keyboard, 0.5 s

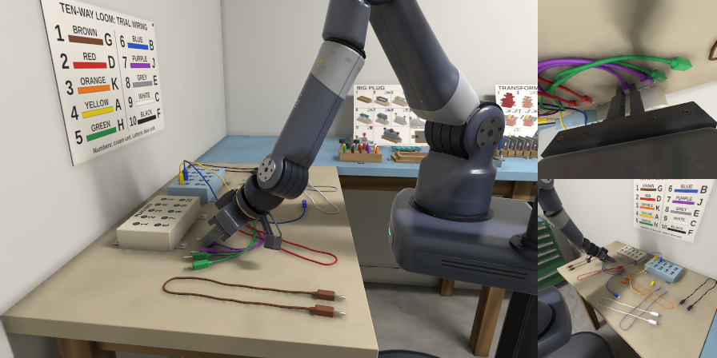R -121 332 614, -64 70 31, -43 1 -90, 11. Base. Camera 349, 0 32 95, 100 1 0

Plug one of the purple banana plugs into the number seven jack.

> a7 r40 w3 k7 e10 j2 x11
